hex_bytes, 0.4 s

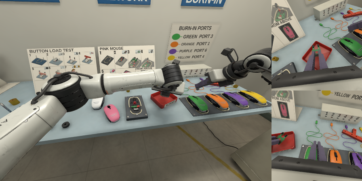R 371 290 448, -9 77 63, 99 0 14, 6. L 169 322 420, 23 74 63, 94 0 -34, 15. Base. Head 0 36. Camera 392, 0 59 81, 100 0 0

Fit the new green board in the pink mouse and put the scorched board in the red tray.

800800800800800800F3D7CE8088467EC801816E7F800800800800800
